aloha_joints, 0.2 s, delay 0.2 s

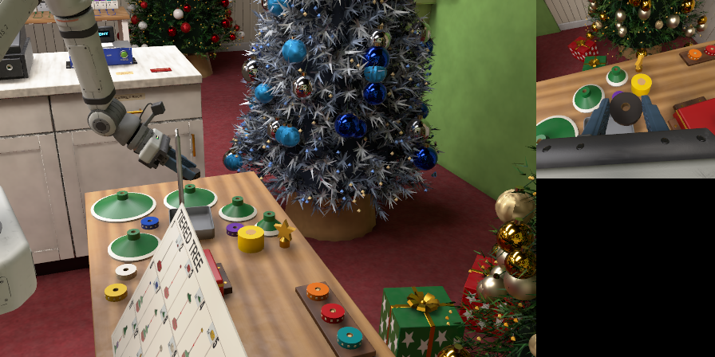R joints -38 47 117 -100 48 -23, 573 198 906, 69 -38 -61, -46 -89 4, 44. Torso joints 572. Camera 83 -911 1429, 49 77 -41, 84 -54 0
[-0.670, 0.822, 2.041, -1.742, 0.837, -0.393, 0.40, 0.572]

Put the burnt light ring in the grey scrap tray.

[-0.674, 1.039, 1.895, -1.906, 0.798, -0.260, 0.31, 0.572]
